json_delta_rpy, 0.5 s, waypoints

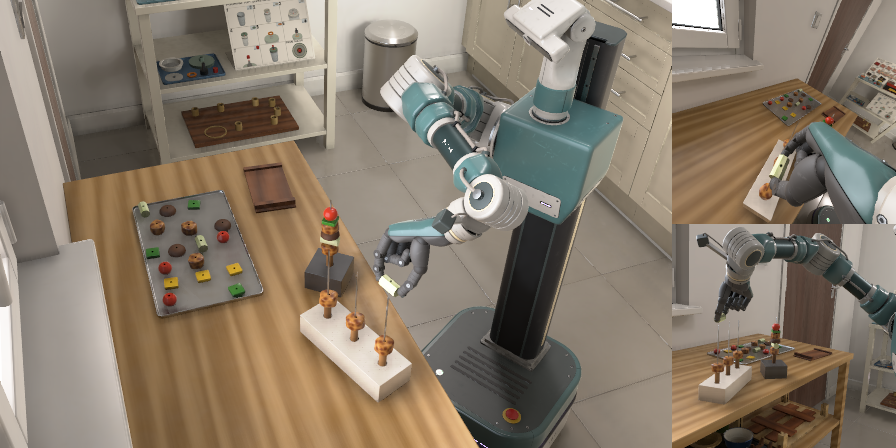R 600 8 1002, 37 -6 -93, -8 -100 3, 18, tips 15 24 124, 15 70 125, 6 44 66, -10 42 58, -22 41 53. Base. Camera 1335 469 1820, -61 -48 -63, -63 77 2

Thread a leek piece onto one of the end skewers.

{"arm": {"position": {"x": 2.7, "y": -1.0, "z": -39.7}, "rotation": {"roll": -0.2, "pitch": -0.2, "yaw": 0.3}, "grip": 0.03, "thumb": {"thumb_x": 1.0, "thumb_y": 6.4, "thumb_z": -1.0}, "index": {"index_x": 0.7, "index_y": -5.9, "index_z": -1.1}, "middle": {"middle_x": 0.0, "middle_y": -0.5, "middle_z": 0.4}, "ring": {"ring_x": -0.4, "ring_y": -0.7, "ring_z": 0.3}, "little": {"little_x": 0.7, "little_y": -0.8, "little_z": 0.8}}}
